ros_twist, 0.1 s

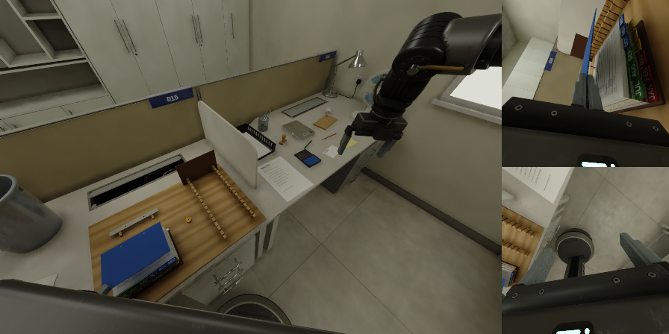R 569 -285 428, 0 0 -100, 0 -100 0, 110. L 157 472 134, 97 -24 -7, -9 -9 -99, 1. Base. Camera 130 10 776, 69 8 -72, 12 -99 0

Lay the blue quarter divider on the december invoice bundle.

right_twist: {linear: {x: 0.000, y: 0.000, z: 0.000}, angular: {x: 0.00, y: 0.00, z: 0.00}}
right_gripper: {position: 0.110}
left_twist: {linear: {x: -0.003, y: 0.000, z: -0.016}, angular: {x: 0.00, y: 0.00, z: 0.00}}
left_gripper: {position: 0.000}
cmd_vel: {linear: {x: 0.000, y: 0.000}, angular: {z: 0.00}}
